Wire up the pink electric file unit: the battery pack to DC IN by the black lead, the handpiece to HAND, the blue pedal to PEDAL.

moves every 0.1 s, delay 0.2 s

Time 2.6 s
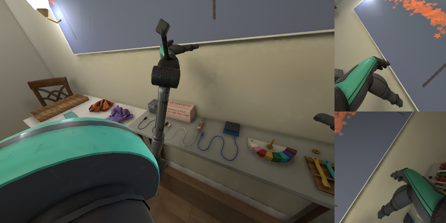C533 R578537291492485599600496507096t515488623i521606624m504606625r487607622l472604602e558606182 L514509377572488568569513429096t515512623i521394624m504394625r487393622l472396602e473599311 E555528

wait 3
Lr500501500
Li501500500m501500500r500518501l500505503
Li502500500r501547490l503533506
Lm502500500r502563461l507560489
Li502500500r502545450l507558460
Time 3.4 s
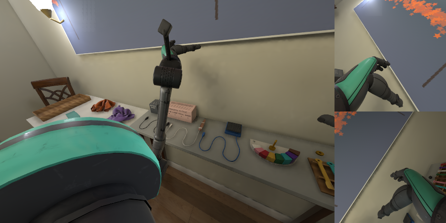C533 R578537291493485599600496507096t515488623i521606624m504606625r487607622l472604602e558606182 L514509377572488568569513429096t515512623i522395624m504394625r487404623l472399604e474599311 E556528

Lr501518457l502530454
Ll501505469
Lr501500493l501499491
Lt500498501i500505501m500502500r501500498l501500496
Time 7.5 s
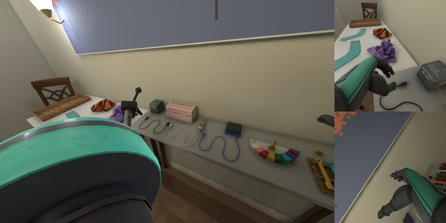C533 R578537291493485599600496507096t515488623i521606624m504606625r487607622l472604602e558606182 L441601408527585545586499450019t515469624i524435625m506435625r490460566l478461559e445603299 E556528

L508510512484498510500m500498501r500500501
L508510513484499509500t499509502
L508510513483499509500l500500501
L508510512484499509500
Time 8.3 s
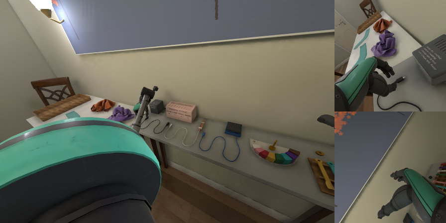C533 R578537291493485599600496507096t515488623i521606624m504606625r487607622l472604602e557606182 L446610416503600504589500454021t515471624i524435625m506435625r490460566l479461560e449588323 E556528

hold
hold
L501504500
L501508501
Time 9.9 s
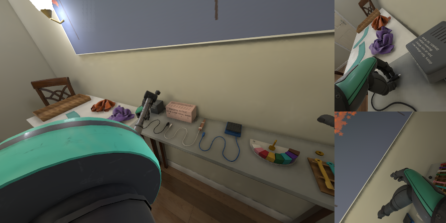C533 R578537291493485599600496507096t515488623i521606624m504606625r487607622l472604602e557606182 L447617417502600503589500454013t515468625i524439625m506440625r490460566l479461560e450589322 E556528

Lt500493499i500504500m500505500
Lt500497499i499500500m500501500
Lt501492497i499502499m500502498l500500499
Lt501486495i499504498m500504497r500500497l500500497
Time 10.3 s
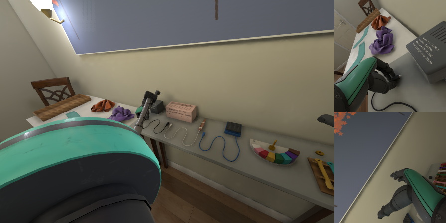C533 R578537291493485599600496507096t515488623i521606624m504606625r487607622l472604602e557606182 L447616417502600503589500454008t515466625i524442626m506444626r490460566l479461560e450589322 E556528

Lt502483495i499507498m500506497l501500497
Lt501485495r500500497
Lt501485495r500500497l501499498
Ll500500498
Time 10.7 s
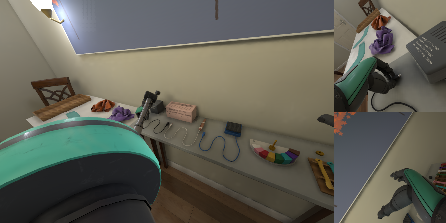C533 R578537291493485599600496507096t515488623i521606624m504606625r487607622l472604602e557606182 L447617416502600503589500454006t515464624i523442626m507444625r490460562l479461556e450589322 E556528

Lt501485495r500500497l500500498
Lm499507497r500500497l500500498
L500498500
L501494500r500499497l500499498
L505487503500499500500
L510482506500497500500
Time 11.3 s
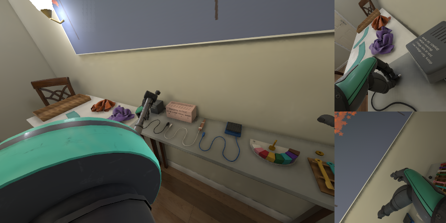C533 R578537291493485599600496507096t515488623i521606624m504606625r487607622l472604602e557606182 L447616416502600503589500454006t515464624i523441626m506444625r490460559l479460553e450589322 E556528

L513483509499497501500r499499499l500499499
L514488511498497501500
L510493509
L505496506500499500500r500498499l500499499
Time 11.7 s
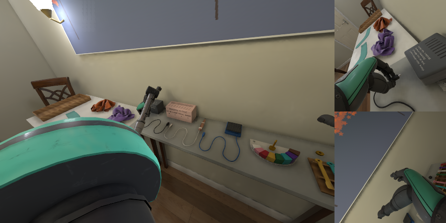C533 R578537291493485599600496507096t515488623i521606624m504606625r487607622l472604602e558606182 L451610419501600502590500457006t515463624i523441626m506444625r490459557l478459552e454584328 E556528

L502499503
hold
hold
hold
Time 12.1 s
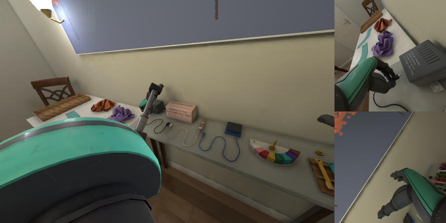C533 R578537291493485599600496507096t515488623i521606624m504606625r487607622l472604602e558606182 L453609422500600501591500458006t515463624i523441626m506444625r490457556l478458551e456582330 E556528

hold
L500500499
hold
hold
L500500500
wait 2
L502499503500503500500t502482494i499509497m500508497
L504499507500505500500t502480492i499510496m500509496
L506499509500506500500t502479492
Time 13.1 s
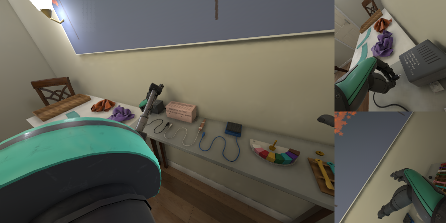C533 R578537291493485599600496507096t515488623i521606624m504606625r487607622l472604602e558606182 L453609422501600501591500458006t515463624i523441626m506444625r490457556l478458551e456582330 E556528

L506498510500505500500m499510495
L505498508500503500500
L505499506
L506500505
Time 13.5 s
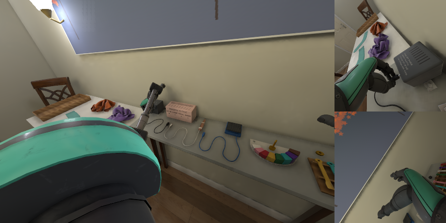C533 R578537291493485599600496507096t515488623i521606624m504606625r487607622l472604602e558606182 L456609425501600501587500451005t515463624i524442625m507444625r490457556l478458551e457580332 E556528

L507499506
L509499507
L511500508
L512500508
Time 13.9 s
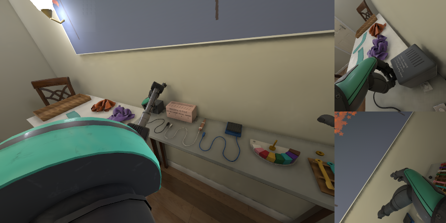C533 R578537291493485599600496507096t515488623i521606624m504606625r487607622l472604602e558606182 L457609427500600501587500451005t514463624i524441625m506444625r490457556l478458551e459578333 E556528

L511500507
L507500505
L504500503
L501500501
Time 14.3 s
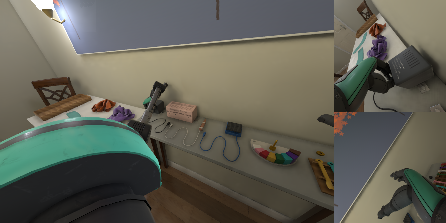C533 R578537291493485599600496507096t515488623i521606624m504606625r487607622l472604602e558606182 L459609429500600500588500452005t514462624i524440626m506443625r490457556l478458551e462576335 E556528

L498500500
L498500499
L499500498
hold
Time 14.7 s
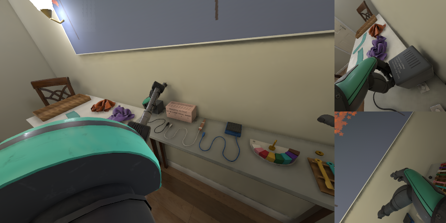C533 R578537291493485599600496507096t515488623i521606624m504606625r487607622l472604602e558606182 L457609428500600501587500451005t514462624i525441626m506444625r490457556l478458551e460578333 E556528

hold
Li497511496
L501499500t502487495i498507497m499506497r500501502l500501501
Lt501499499i499500499m500498499r500501504l501502505
Lt500508500i499495500m500492500r500503507l501502505
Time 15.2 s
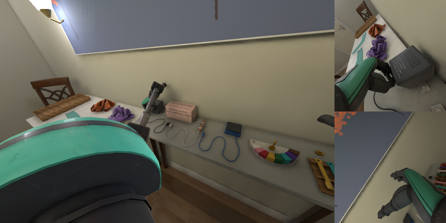C533 R578537291493485599600496507096t515488623i521606624m504606625r487607622l472604602e557606182 L457609428501600501587500451005t515462624i524441626m506444625r490457556l478458551e459578333 E556528

Lt500509500m500491500r500502508
Lt500509500i500495500r500501505
L500500500t500504500i500498500m500498500r500500502l500500502
L500499500t500501500r500500502
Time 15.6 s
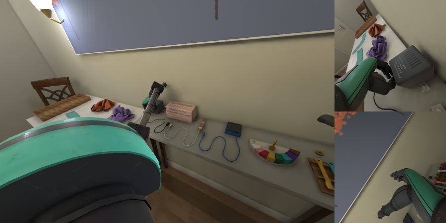C533 R578537291493485599600496507096t515488623i521606624m504606625r487607622l472604602e558606182 L457609428501600501587500451018t515469624i523436625m506436625r490460564l479460556e459578333 E556528

L500495499t500499500i500501500r500500501
L500490497501500500500l500500502
L501485492502500499500
L505484485504500497500e489512490
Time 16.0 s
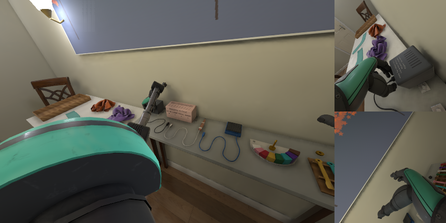C533 R578537291493485599600496507096t515488623i521606624m504606625r487607622l472604602e558606182 L457608428501600501587500451022t515472624i524435625m506435625r490460566l478460558e459578333 E556528

L512488474508501495500l501501501
L518495463511501493500
L521500456514500492500
L523502453515500491500
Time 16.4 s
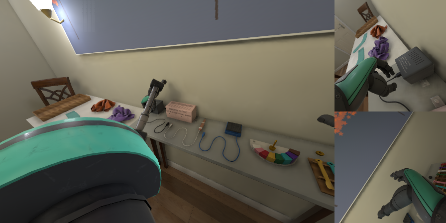C533 R578537291493485599600496507096t515488623i521606624m504606625r487607622l472604602e558606182 L461602420506599511587500450021t515471624i524436625m506435625r490460566l479461560e454588324 E556528

L524503452515501490500
L524504453515501490500e496530448
L523504455515500491500e495524448
L521503459513500491500e496518450
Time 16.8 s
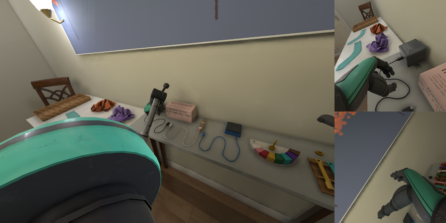C533 R578537291493485599600496507096t515488623i521606624m504606625r487607622l472604602e557606182 L471602401519593532586500449021t515471624i524436625m506435625r490460566l479461560e452603303 E556528

L516502469510501493500e497511461
L511502480507501496500e498506474
L506502491503500498500e499503488
hold
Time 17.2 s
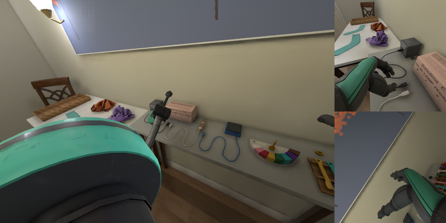C533 R578537291493485599600496507096t515488623i521606624m504606625r487607622l472604602e558606182 L480603387528583548586500449021t515471624i524436625m506435625r490460566l479461560e451609287 E556528

hold
hold
L501501502496500502500
L503503506492499504500
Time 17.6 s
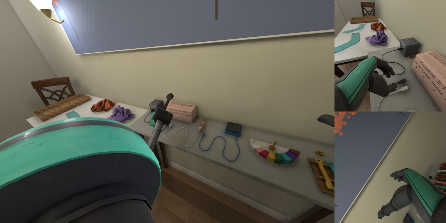C533 R578537291493485599600496507096t515488623i521606624m504606625r487607622l472604602e558606182 L480603385529582549586500449021t515471624i524436625m506435625r490460566l479461560e451609286 E556528

L505505510488499507500
L505506513485499509500
L505506514483498509500
L505506513483498509500
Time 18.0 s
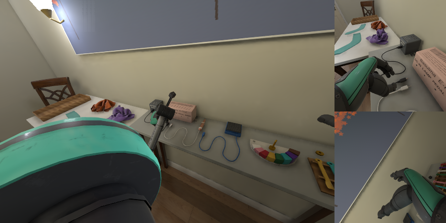C533 R578537291493485599600496507096t515488623i521606624m504606625r487607622l472604602e558606182 L482605388522590538587500450021t515471624i524436625m506435625r490460566l479461560e455606297 E556528

L506507513483499510500
L506507513484499509500
L504505511487499507500e518486522
L503503508490499506500e522492512
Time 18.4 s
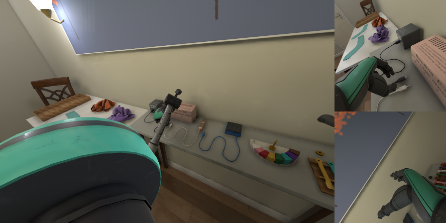C533 R578537291493485599600496507096t515488623i521606624m504606625r487607622l472604602e558606182 L484609393508599515588500452021t515471624i524436625m506435625r490460566l479461560e462600311 E556528

Le516497505
L501501500
L500500500500500500500
hold
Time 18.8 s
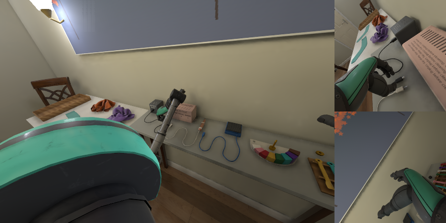C533 R578537291493485599600496507096t515488623i521606624m504606625r487607622l472604602e557606182 L484610395502600503588500453021t515471624i524436625m506435625r490460566l479461560e468598314 E556528

hold
L499503500t500498500i500501500m500502500
L499507500t500497500
L499512500t500499500i500501500
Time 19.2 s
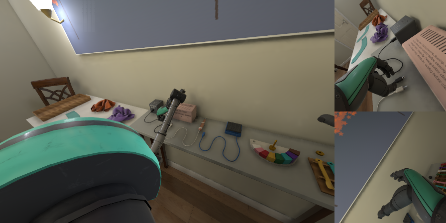C533 R578537291493485599600496507096t515488623i521606624m504606625r487607622l472604602e558606182 L484610395502600503588500453021t515471624i524436625m506435625r490460566l479461560e468598314 E556528

L499514500501499500500t500497500i500502500m500501500
L499512500t500501500i500501500
L500508500
L500504500t500501500
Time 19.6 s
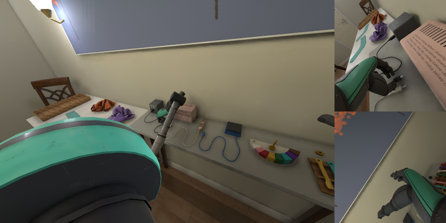C533 R578537291493485599600496507096t515488623i521606624m504606625r487607622l472604602e558606182 L484615395502600503589500454016t515468624i524437625m506437625r490460566l479461560e468599312 E556528

hold
Lt500498500i500502500m500502500
Lt500496500i500505500m500504500
hold
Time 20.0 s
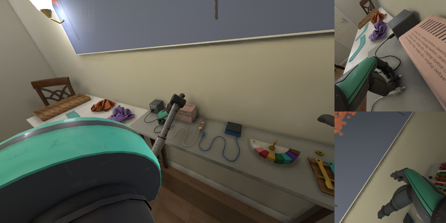C533 R578537291493485599600496507096t515488623i521606624m504606625r487607622l472604602e558606182 L484617395502600504589500454016t515469624i524438625m506438625r490460566l479461560e468600312 E556528

Lt500496500i500505500m500504500
Lt500496500i500505500m500504500
Lt499500500i500501500m500504500
Lm500504501
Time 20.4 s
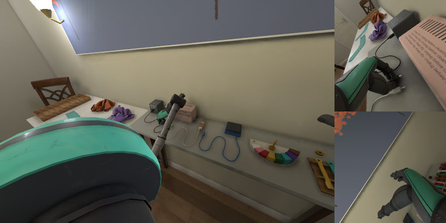C533 R578537291493485599600496507096t515488623i521606624m504606625r487607622l472604602e557606182 L484617395502600504589500454009t515467625i524443626m506443625r490460566l479461560e468600312 E556528

Lt500496499i499503499m500501500
Lt501490497i499506498m500501498r500500498l500500498
Lt501484495i499508497m500503497r500500497
Lt502483495i499508497m500505497l501500497
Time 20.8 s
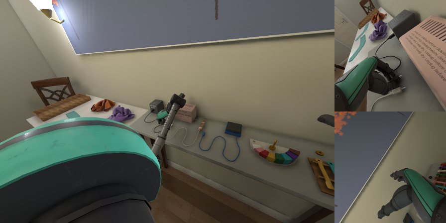C533 R578537291493485599600496507096t515488623i521606624m504606625r487607622l472604602e558606182 L484617395502600504589500454007t515467625i524444626m506445625r490460566l479461559e468600312 E556528

Lt501485495r500500497
Lr500500497l501499497
hold
Lr500500497l500500498
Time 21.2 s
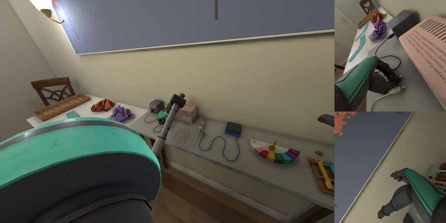C533 R578537291493485599600496507096t515488623i521606624m504606625r487607622l472604602e558606182 L484617395502600504589500454006t515465624i525444625m507444624r490460562l479461556e468600312 E556528

L500500500l500500498
L500497501r500499497l500500498
L499493502
L497487507499499501500l500499498
L495483512499497501500
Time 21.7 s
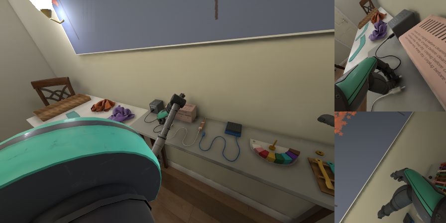C533 R578537291493485599600496507096t515488623i521606624m504606625r487607622l472604602e558606182 L484616395502600503589500454006t515465624i525444625m507444625r490460558l479460553e468599312 E556528

L494484516499497501500r499499499
L496488518499497500500
L499493514499498500500
L501497508r500499499l500499499
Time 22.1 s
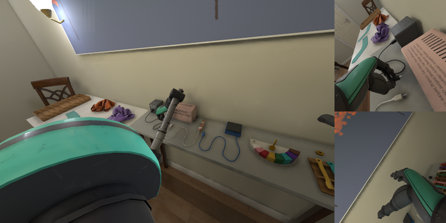C533 R578537291493485599600496507096t515488623i521606624m504606625r487607622l472604602e558606182 L482611400500600502590500457006t515465624i525444625m507444625r490459557l479459551e469595317 E556528

L501499504
L500499501
hold
hold
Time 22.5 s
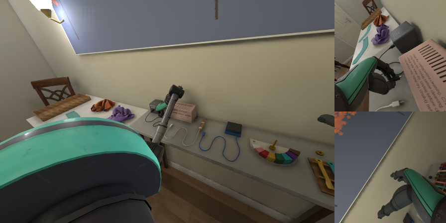C533 R578537291493485599600496507096t515488623i521606624m504606625r487607622l472604602e558606182 L482609404500600501591500458006t515465624i525444625m507444625r490458556l478458551e471592321 E556528

L502500503500499500500t502483494i497509497m499507497r500499500
L504499507500497500500t502481493i497510496m499508496
L506498510i497511496
L506499509500498500500t503481493
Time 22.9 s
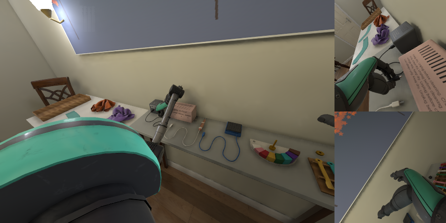C533 R578537291493485599600496507096t515488623i521606624m504606625r487607622l472604602e558606182 L483609405500600501591500459005t515464624i524444626m507444625r490457556l478458551e473591322 E556528

L505500507
L504499506
L505499506
L507499506501500500500
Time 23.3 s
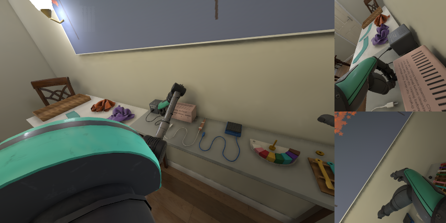C533 R578537291493485599600496507096t515488623i521606624m504606625r487607622l472604602e558606182 L485609408500600501592500462005t514464624i524444626m506444624r490457556l478458551e475588324 E556528

L509500506
L511500507
L511500507
L511501508
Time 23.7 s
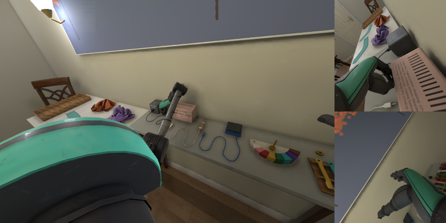C533 R578537291493485599600496507096t515488623i521606624m504606625r487607622l472604602e558606182 L487608410500600501593501462005t513464624i523443626m506445624r490457556l478458551e478586326 E556528

L507501505
L503500503
L499500501
L497500499
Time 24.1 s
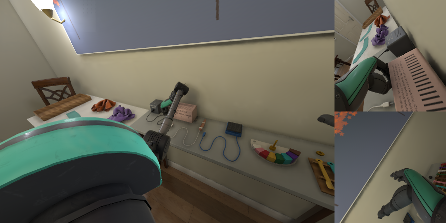C533 R578537291493485599600496507096t515488623i521606624m504606625r487607622l472604602e558606182 L488608411499600501593501463005t513462623i524442626m506444624r490457556l478458551e479585327 E556528

L497500498
L497500498
L498500498
hold
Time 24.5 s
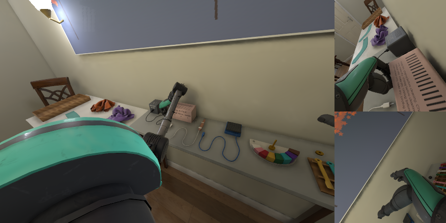C533 R578537291493485599600496507096t515488623i521606624m504606625r487607622l472604602e557606182 L486608410500600502592501462005t514463624i524442626m506444624r490457556l478458551e476587325 E556528

L499499498
hold
hold
L500500499t502488496i498508497m499504498r500501502l500501501
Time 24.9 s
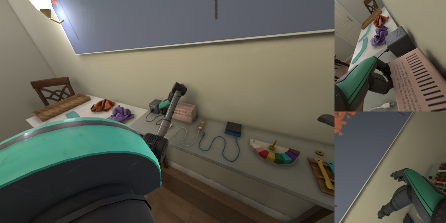C533 R578537291493485599600496507096t515488623i521606624m504606625r487607622l472604602e557606182 L486609410500600502592500461005t515463624i524443626m507445624r490457556l478458551e476587325 E556528

L500500500t501499499i499499498m500496500r500502506l501501503
Lt500507500i500493499m500491501r500502505l501502507
L500499500t500508500i500493499m500490501r500501507l500501505
Lt500508501i500493500m500493501r500501505l500501503
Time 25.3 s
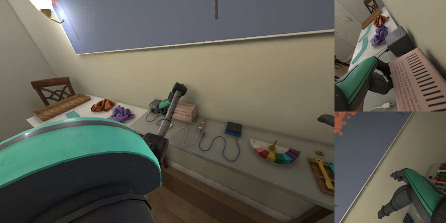C533 R578537291493485599600496507096t515488623i521606624m504606625r487607622l472604602e558606182 L486609410500600501592500462009t515465624i523440625m506441624r490459561l479460554e476587325 E556528

Lt500503501i500498501m500498501r500501503l500500502
Lr500500502
L499495499i500501500l500500502
L499490497
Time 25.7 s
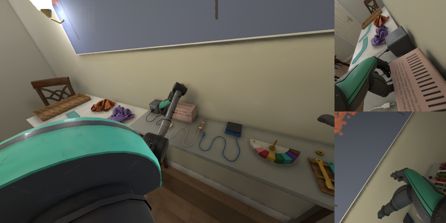C533 R578537291493485599600496507096t515488623i521606624m504606625r487607622l472604602e557606182 L486609410500600502592500462022t515472625i524435626m506435626r490460565l478460558e477587325 E556528

L498485493501500499500
L498484488504501498500
L499488481508502496500l501500501
L499495474512503494500
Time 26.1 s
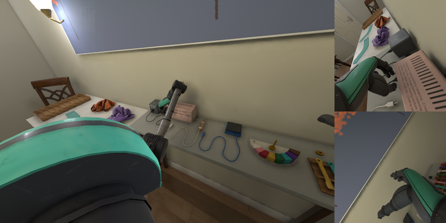C533 R578537291493485599600496507096t515488623i521606624m504606625r487607622l472604602e557606182 L486604408501600503592500461021t515472625i523435625m506435626r490460566l478461559e476587325 E556528

L498499469515504492500e479531464
L498501467515505492500
L498502466516505492500
L499503466516504492500
